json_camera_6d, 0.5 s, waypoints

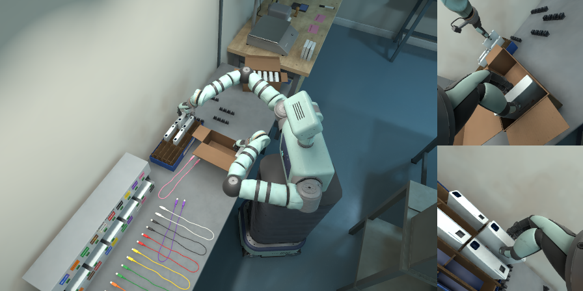R -200 -171 1603, -5 61 79, -89 -38 23, 18, tips 12 25 105, 20 55 105, 5 55 105. L 119 31 1500, -1 59 81, 88 39 -27, 18, tips 12 -24 104, 20 -54 105, 5 -55 105. Base. Camera 1348, 3 -58 -81
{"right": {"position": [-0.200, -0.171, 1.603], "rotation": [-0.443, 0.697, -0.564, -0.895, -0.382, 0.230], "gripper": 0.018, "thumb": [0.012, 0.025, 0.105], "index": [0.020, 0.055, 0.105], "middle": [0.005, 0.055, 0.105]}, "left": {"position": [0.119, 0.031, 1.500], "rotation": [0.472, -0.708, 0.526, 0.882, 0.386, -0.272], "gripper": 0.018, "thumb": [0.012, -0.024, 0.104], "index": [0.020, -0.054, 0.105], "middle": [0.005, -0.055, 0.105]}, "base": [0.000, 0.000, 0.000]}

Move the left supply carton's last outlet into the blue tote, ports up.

{"right": {"position": [-0.201, -0.157, 1.620], "rotation": [-0.443, 0.712, -0.545, -0.895, -0.387, 0.221], "gripper": 0.004, "thumb": [0.012, 0.026, 0.104], "index": [0.020, 0.055, 0.105], "middle": [0.005, 0.055, 0.105]}, "left": {"position": [0.116, -0.022, 1.419], "rotation": [0.469, -0.728, 0.500, 0.883, 0.382, -0.273], "gripper": 0.003, "thumb": [0.014, -0.038, 0.100], "index": [0.019, -0.046, 0.103], "middle": [0.005, -0.049, 0.102]}, "base": [0.000, 0.000, 0.000]}
